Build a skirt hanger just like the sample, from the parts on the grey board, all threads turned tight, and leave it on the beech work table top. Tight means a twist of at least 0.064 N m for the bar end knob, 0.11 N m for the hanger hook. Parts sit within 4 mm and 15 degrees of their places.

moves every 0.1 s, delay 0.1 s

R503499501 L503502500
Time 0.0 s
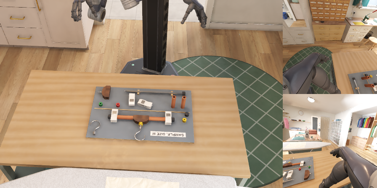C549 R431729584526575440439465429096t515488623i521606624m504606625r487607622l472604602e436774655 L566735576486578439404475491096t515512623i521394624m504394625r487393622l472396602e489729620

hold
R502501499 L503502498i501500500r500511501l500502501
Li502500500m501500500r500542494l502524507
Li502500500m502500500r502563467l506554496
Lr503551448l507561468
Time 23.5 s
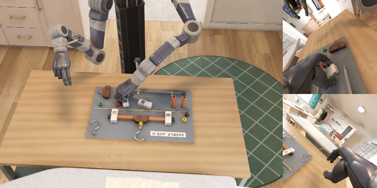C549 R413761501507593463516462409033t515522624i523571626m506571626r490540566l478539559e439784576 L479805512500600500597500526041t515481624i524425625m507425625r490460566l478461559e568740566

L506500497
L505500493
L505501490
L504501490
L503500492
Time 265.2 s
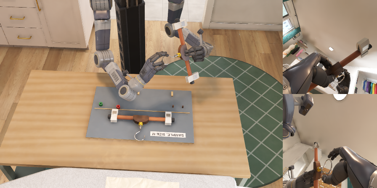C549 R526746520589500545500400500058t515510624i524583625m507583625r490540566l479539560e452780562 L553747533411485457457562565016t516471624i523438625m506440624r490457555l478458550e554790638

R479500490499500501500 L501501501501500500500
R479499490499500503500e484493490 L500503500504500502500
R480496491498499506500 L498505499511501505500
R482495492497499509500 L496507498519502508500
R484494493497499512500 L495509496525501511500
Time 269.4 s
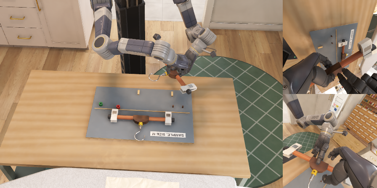C549 R540755512492599515593502536058t515510624i524583625m507583625r490540566l479539560e461729527 L538765520412504453491401509016t515469624i523438625m507438625r490457555l478458550e582781614

R500516506497499500500
R500514503
R500511502
R500507501
R501503501
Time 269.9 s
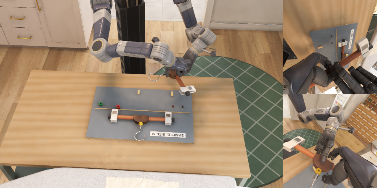C549 R539762513492599511593503536058t515510624i524583625m507583625r490540566l479539560e459734527 L539765520412504453491401509016t516469624i523438625m506439625r490457555l478458550e582781614

hold
Rt500504500i500496500m500496500
Rt500505500i500495500m500495500
Ri500495500m500495500
R501501501t500504500i500495500m500495500
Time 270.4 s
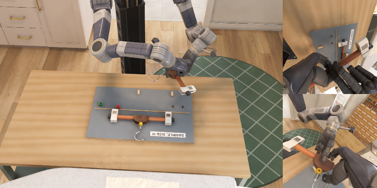C549 R539762513492599511593503536051t515514624i524579625m507579625r490540566l479539560e459734527 L539765520412504453491401509016t516469624i523438625m506439625r490457555l478458550e582781614

Rt500504500i500495500m500495500
Rt500504500i500495500m500495500
Rt500504500i500495500m500495500
Rt500504500i500495500m500495500
Rt500504500i500495500m500495500
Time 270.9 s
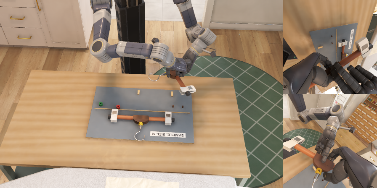C549 R539762513492599511593503536038t515519624i524572625m506572625r490540566l479539560e459734527 L538765520412504453491401509016t516469624i523438625m506439625r490457555l478458550e582781614

Rt500504500i499500500m500495500
Rt501506499i499497499m500498499 Lt503472489m499515493
Rt501517496i499492498m499493497r500501498l500500498
Rt502527492i499486496m499488495r500500497
Rt503529491i499485496m499486495l500500497
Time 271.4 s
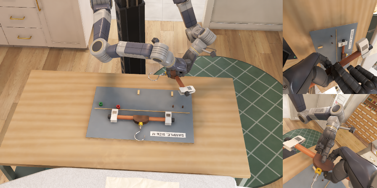C549 R539762513492599511593503536032t515522624i524570625m506569625r490540565l479539559e459734527 L538765520412504453491401509016t515469624i523438625m505439625r490457555l478458550e582781614

Rt503529491i498484496m500485495r500500497
Rr500500497l501501497
Ri498484496r500500497
Rr500500497l500501498 L501500501501499501500
Rr500500497l500500498
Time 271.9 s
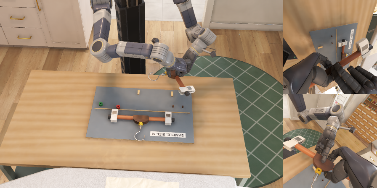C549 R539762513492599511593503536031t514523624i524569625m507569625r491540560l479540555e459734527 L538765520412504453491401509016t515469624i523438625m505439625r490457555l478458550e582781614

L502501502500500500500
Rr499501498l500501498
Lt502472489
hold
Rr500501499l500501499
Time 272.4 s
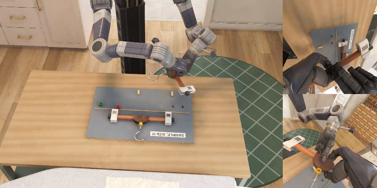C549 R539762513492599511593503536031t515523624i524569625m507569625r490541557l478541552e459734527 L538765520412504453491401509016t515469624i523438625m505439625r490457555l478458550e582781614

hold
Lt502479493i499510497m500512495
Rr500502499 Lt501493498i500503499m500504498
Lt500501500i500499500m500499500
Lt500502500i500498500m500498500
Lt500503500i500497500m500498500
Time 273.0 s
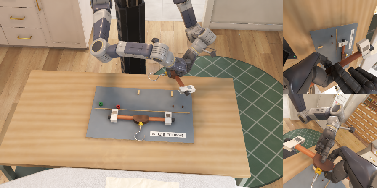C549 R539762513492599511593503536031t515523624i524569625m507568625r490543556l478542551e459734527 L539765520412504453491401509020t515471624i523435626m505436625r490457555l478458550e582781614

Lt500504500i500497500m500497500
L501501501t500510500i500490500m500490500r500502504l500501503
Lt500508500m501489499
Li500495499r500502507l501502506
Li501499500m501498500r500501504l500501503
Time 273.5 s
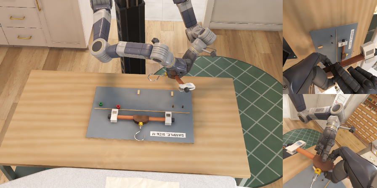C549 R539762513492599511593503536030t514523624i524569625m507567625r490543556l478542551e459734527 L538765520412504453491401509041t515480624i523425625m506423625r490459560l478460554e582781614

Lm500502500
Lm500504500r500500502l500500502
Lm500504500
Lm500504500r500500502
Lm500504500r500500502l500500502
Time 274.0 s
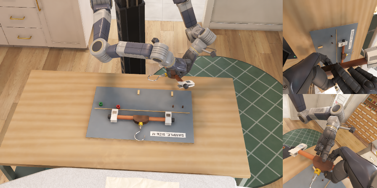C549 R539762513492599511593503536030t514523624i524568625m507567625r490543556l478542551e459734527 L538765520412504453491401509041t515481624i524425626m507424626r490459564l478460558e582781614

Rt504529490
L503501502
L507501504r500501501l501500501
L512500507m499504499
R498501501500501500500 L520500512e506497498
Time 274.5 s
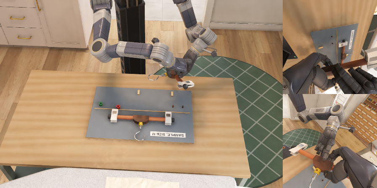C549 R539762513492599511593503536030t515523624i524569625m507567625r490543556l478542551e459734527 L541765521412504453491401509040t515481624i524425626m507425626r490460566l479461560e582781615

R495501500 L526500515
R488502500500501500500 L529500516m500503499
R481502500500501500500 L530501516m500498500
R473503498500502500500t504527491i498483495m499486495e460508504 L528501515
R468505498501503500500t501509498i499493499m499494499 L524501514
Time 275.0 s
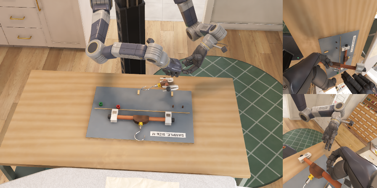C549 R530763513493599511594503534000t517548617i522556622m506555620r490543556l478542551e450736528 L555765529412503453491401509039t515481624i524425626m506427625r490460566l479461560e584781620

R463506498501503500500t498484508i502506503m500505505r500497510l501497509 L518500510
R468505498500503501500t498487507i502503503m500503505 L511501505
R485503499t498491505i501501502m501501503 Lm501499500
Rt499501502i500497501m500497501r500500503l500500502
Rt500504501i500494500m500495500
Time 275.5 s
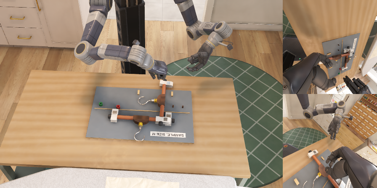C549 R518765511494599512595503530005t515536624i524558626m506556625r490540566l479539560e440740531 L560764532412503453491401509040t515481624i524425626m506426625r490460566l479461560e585781621

R501500502500500500500t500505500i500494500m500495500 L501501502
Rt500494500i500505500m500508500
R501502502499501500500t500484500i500515500m500518500
R503505503497503499500t500476500i501527501m500521500
R504510504496506499500t500477500i500519500m500519500 L502501501
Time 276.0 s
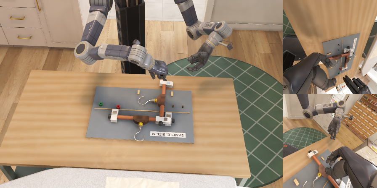C549 R518766512495599510596502528028t515525625i524569626m506568625r490540566l479539560e439741531 L560764532412504453491401509040t515481624i524425626m507425625r490460566l479461560e585781621

R505514506494508499500i500514499m500515500
R506516507493509498500
R506516507492509498500
R507517507492509498500
R508517507492510498500
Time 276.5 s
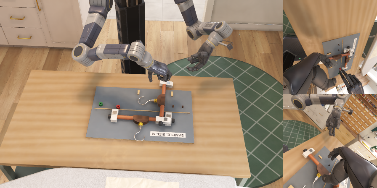C549 R521774514499600498599501511057t515511625i524583625m506583625r490540566l479539560e434749536 L560764532412503453491401509040t515481624i524425626m507425625r490460566l479461560e585781621

R507517507492510498500
R506517507493510498500e479518520
R506517506493510497500e480518521
R506518505492510497500
R506519504492510498500
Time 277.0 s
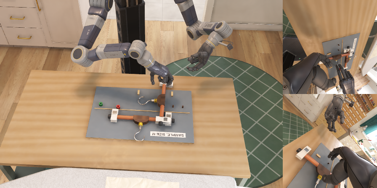C549 R524783517502599483600496492058t515510625i524583625m506583625r490540566l479539560e431758543 L560764532412503453491401509040t515481624i524425626m507425625r490460566l479461560e585781621

R506518503492509498500
R505518501492509498500
R503518499492510498500
R502516498493509499500
R502513498494507499500
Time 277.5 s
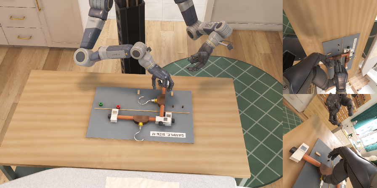C549 R525792516502595469596490475058t515510625i524583625m506583625r490540566l479539560e431768552 L560764532412503453491401509040t515481624i524425626m507425625r490460566l479461560e585781621

R502509498496505499500
R502506500497503500500
R502503500
hold
hold
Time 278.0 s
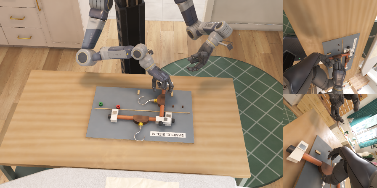C549 R525795515501593465595488470058t515510625i524583625m506583625r490540566l479539560e432772556 L560764532412503453491401509040t515481624i524425626m507425625r490460566l479461560e585781621

hold
R502502500
R502505499
R502509498
R501511497e482499509
R501514496501499500500e483499508
R502514495e484501509
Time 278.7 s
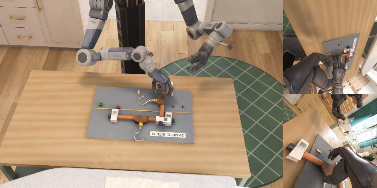C549 R525799513501594465595488471058t515510625i524583625m506583625r490540566l479539560e431772557 L560764532412503453491401509040t515481624i524425626m507425625r490460566l479461560e585781621

R503513496500500500500e486501509
R502511497
R502508498
R502505500
hold
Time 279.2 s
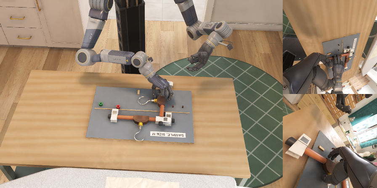C549 R525804511501594465595488471058t515510625i524583625m506583625r490540566l479539560e431773558 L560764532412503453491401509040t515481624i524425626m507425625r490460566l479461560e585781621

hold
R502501500
Rt500507500i500495500m500495500
hold
Ri500495500m500495500
Rt500505500i500495500m500495500
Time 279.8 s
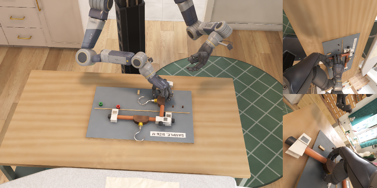C549 R525805511501594465595488471048t515516625i524579625m506579625r490540566l479539560e431773558 L560764532412503453491401509040t515481624i524425626m507425625r490460566l479461560e585781621

Rt500504500i500495500m500495500
Rt500504500i500495500m500495500
Rt500505500i500495500m500498500
Rt500505500i500495500m500500499
Rt500500499i500495500
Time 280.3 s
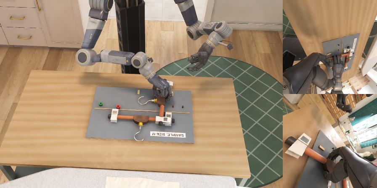C549 R526805511501594465595488471037t515521625i524572625m506574626r490540566l479539560e431773558 L560764532412503453491401509040t515481624i524425626m507425625r490460566l479461560e585781621

Rt501506498i499497499m500496499
Rt501517496i499492498m500491498r500500498l500500498
Rt502528492i498488496m500486496r500500497l501500497
Rt503531490i498486496m500486495
Ri498486496r500500497l501501497
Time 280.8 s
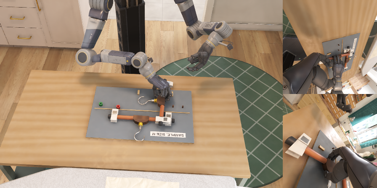C549 R525805511501594465595488471033t515523624i524570625m507573625r490540564l479539558e431773558 L560764532412503453491401509040t515481624i524425626m507425625r490460566l479461560e585781621

Rr500500497
Rm499486496l500500498
Rr500500497l500500498
hold
Rr500501497l500501498
R503500501
hold
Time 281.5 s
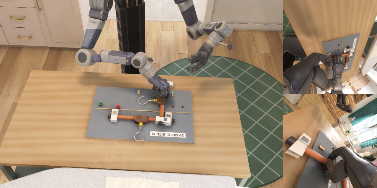C549 R526805511501594465595488471033t515524624i524570625m506573625r491541558l479540553e431773558 L560764532412503453491401509040t515481624i524425626m507425625r490460566l479461560e585781621

Rr499501499l500501498
hold
hold
R502498501t502529490r500501499
R502495501
R502491501
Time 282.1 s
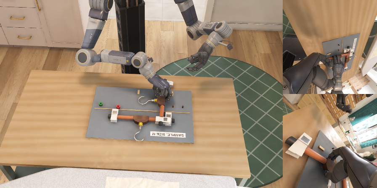C549 R526804511501594465595488471033t515524624i524570625m506573625r490542556l478541551e431773558 L560764532412503453491401509040t515481624i524425626m507425625r490460566l479461560e585781621

R502487502
R502484502
R502484501
R502489501
R502493501
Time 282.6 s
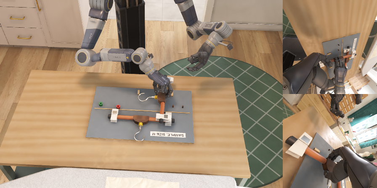C549 R526797511501594465595488471033t515524624i524570625m506573625r490542556l478541551e432770554 L560764532412503453491401509040t515481624i524425626m507425625r490460566l479461560e585781621

hold
hold
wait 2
R498499502t502529491m499485495r500501499
R493498502
R485495501
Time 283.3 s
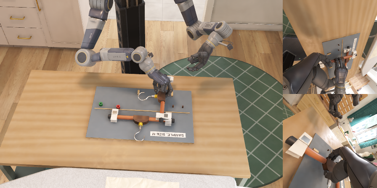C549 R525796511501594465595488471033t515524624i524570625m506573625r490543556l478541551e430770555 L560764532412503453492401509040t515481624i524425626m507425625r490460566l479461560e585781621

R479492501
R472489501501499501500e463491515
R468486501501499502500e460488515
R464481501501499502500e459486518
R462477501e459484521
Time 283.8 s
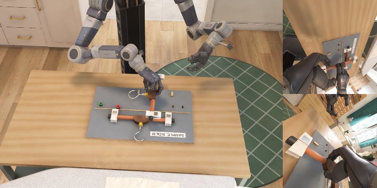C549 R509790511501594466595489472033t515524624i523570625m506573625r490543556l478541551e417766559 L560764532412503453491401509040t515481624i524425626m507425625r490460566l479461560e585781621

R461474501501500502500e459481521
R460473501501500502500
R459474501501499502500
R459476501502499502500
R457480501
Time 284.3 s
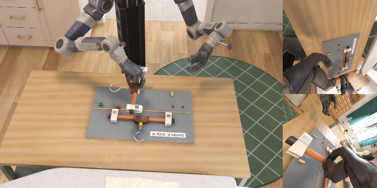C549 R486776511499594467596491473033t515524624i523570625m506573625r490543556l478541551e401757567 L560764532412503453492401509040t515481624i524425626m507425625r490460566l479461560e585781621

R455485501501499502500
R454492500501499502500e478494542
R453499500e484498543
R454508500501500502500e490504543
R455515501e497507539
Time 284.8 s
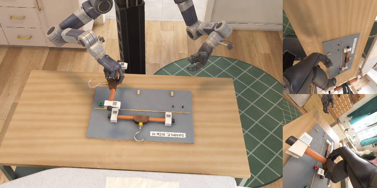C549 R460771511498595469596494474033t515524624i523570625m506573625r490543556l478541551e392754585 L560764532412503453491401509040t515481624i524425626m507425625r490460566l479461560e585781621

R457520501502500502500e500509535
R458524500e502509529
R459527500501499502500t501529491e503508524
R460528501501499502500e504507519
R462528501501499502500
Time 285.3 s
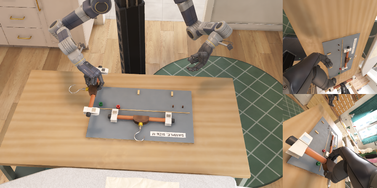C549 R435784510496596471597496475033t514523624i523570625m506573625r490543556l478541551e393758600 L560764532412503453492401509040t515481624i524425626m507425625r490460566l479461560e585781621

R464527501501499502500e508511506
R468524502e511514500
R473522502501500502500e508510497
R478519502
R482515501
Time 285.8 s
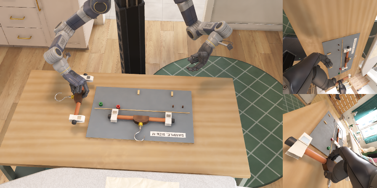C549 R416798510494596472597499475033t514523624i523570625m506573625r490543556l478541551e398764603 L560764532412503453491401509040t515481624i524425626m507425625r490460566l479461560e585781621

R488510501500499501500
R493506502
hold
hold
hold
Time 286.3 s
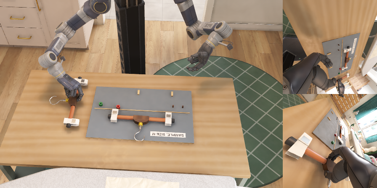C549 R411802510494596472597499476033t514523624i523570625m506573625r490543556l478541551e398765604 L560764532412503453491401509040t515481624i524425626m507425625r490460566l479461560e585781621

hold
hold
R501500502
Ri499487497m500484494
R501499503
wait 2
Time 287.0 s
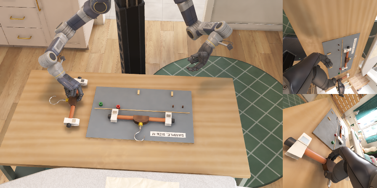C549 R411802510494596472597499476033t514523624i524570625m506573625r490543556l478541551e398764604 L560764532412503453491401509040t515481624i524425626m507425625r490460566l479461560e585781621

hold
hold
R502501502501500500500
R502503502
R502506502501500501500
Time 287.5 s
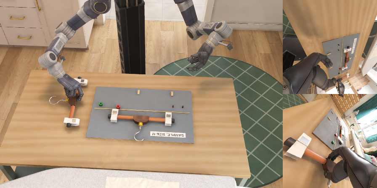C549 R411803510494596473597499476033t514523624i524569625m507573625r490543556l478541551e398764603 L560764532412503453491401509040t515481624i524425626m507425625r490460566l479461560e585781621

R502509502501500501500
R502509502
R502508502501500500500
R501507502
R501506502t502522494i499490498m499488496
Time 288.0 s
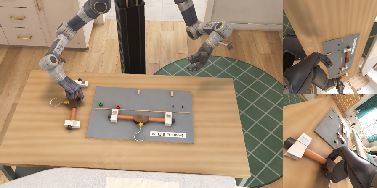C549 R411807510493596475597500476033t514523624i524569625m507573625r490543556l478541551e399766603 L560764532412503453491401509040t515481624i524425626m507425625r490460566l479461560e585781621

Rt501508499i500497500m500496499
R501502503t500499500i500501500m500501500
Rt500499500i500503500m500502500
R502503502t500498499i500504500m500504500
Rt500497499i500506500m500505500
